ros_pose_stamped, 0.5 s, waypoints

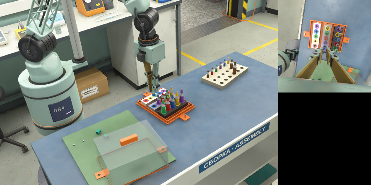R 495 363 140, 0 2 -100, 99 10 0, 15. Base. Camera 1498 -284 930, -72 41 -56, 54 83 -9
pose: {position: {x: 0.4952, y: 0.3627, z: 0.1400}, orientation: {x: -0.669, y: -0.743, z: -0.007, w: 0.008}}
gripper: {position: 0.0148}
base: {forward: 0.0000, left: 0.0000, turn_left: 0.000}

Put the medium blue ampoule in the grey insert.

pose: {position: {x: 0.4955, y: 0.3569, z: 0.0952}, orientation: {x: -0.671, y: -0.741, z: 0.001, w: -0.002}}
gripper: {position: 0.0112}
base: {forward: 0.0000, left: 0.0001, turn_left: 0.000}
